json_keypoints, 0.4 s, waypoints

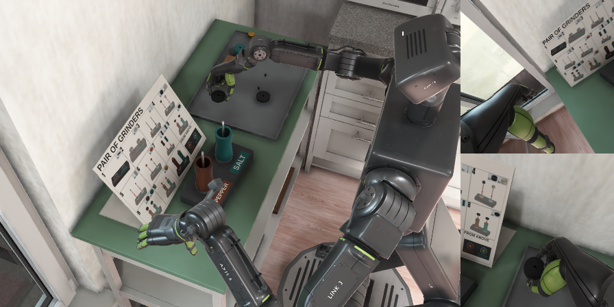R 613 -262 878, 4 37 -93, 100 -9 0, 27, tips 14 18 124, 15 76 125, 7 43 69, -10 40 61, -21 40 55. L 475 369 1025, 0 0 -100, -100 0 0, 96, tips 15 12 123, 21 -106 124, 4 -106 125, -13 -107 122, -28 -104 102. Base. Camera 135 848 2085, 23 -58 -78, -93 -36 0
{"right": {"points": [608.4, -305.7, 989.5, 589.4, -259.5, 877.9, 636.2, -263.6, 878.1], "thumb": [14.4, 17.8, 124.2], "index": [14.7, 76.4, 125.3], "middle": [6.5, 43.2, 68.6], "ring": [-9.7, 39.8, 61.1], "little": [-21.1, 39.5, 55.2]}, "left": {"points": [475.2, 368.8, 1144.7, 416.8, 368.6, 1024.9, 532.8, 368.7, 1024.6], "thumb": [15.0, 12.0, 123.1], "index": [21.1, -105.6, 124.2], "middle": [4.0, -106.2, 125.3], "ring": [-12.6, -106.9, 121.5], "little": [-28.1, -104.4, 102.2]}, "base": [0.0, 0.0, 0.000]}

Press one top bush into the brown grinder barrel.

{"right": {"points": [600.1, -228.2, 1045.8, 577.6, -186.3, 934.3, 609.9, -181.6, 934.4], "thumb": [15.0, 29.7, 122.6], "index": [15.9, 64.6, 123.4], "middle": [6.5, 43.2, 64.7], "ring": [-9.6, 40.8, 57.2], "little": [-20.7, 39.9, 52.4]}, "left": {"points": [475.2, 368.8, 1144.7, 417.0, 368.6, 1024.8, 533.0, 368.7, 1024.6]}, "base": [0.0, 0.1, 0.000]}
